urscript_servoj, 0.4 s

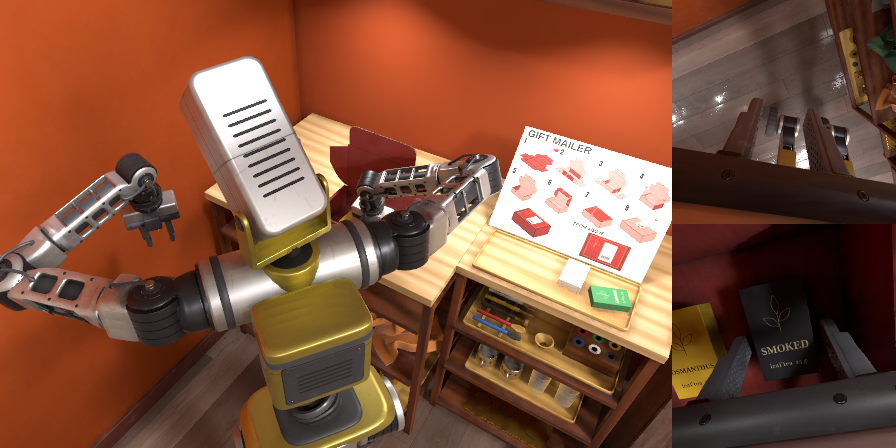R joints 81 64 -108 107 -115 70 -73, 414 -341 28, 12 -17 -98, -83 -56 0, 68. L joints 81 56 -66 122 -93 103 -116, 390 215 234, 14 0 -99, 0 -100 0, 40. Torso joints 404. Base. Camera -540 129 1036, 69 -25 -67, -36 -93 -2
servoj([1.4173, 1.1232, -1.8806, 1.8745, -1.9995, 1.2161, -1.2733]) # right
rq_move(97) # right
servoj([1.4110, 0.9771, -1.1488, 2.1375, -1.6253, 1.8026, -2.0252]) # left
rq_move(163) # left
set_torso([0.404])
set_base([0.000, 0.000, 0.0000])

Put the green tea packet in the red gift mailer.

servoj([1.6356, 1.2290, -1.8475, 2.0023, -1.8446, 1.4116, -1.3277]) # right
rq_move(78) # right
servoj([1.4185, 0.9744, -1.1449, 2.1354, -1.6175, 1.8097, -2.0237]) # left
set_torso([0.400])
set_base([0.000, 0.000, -0.0002])
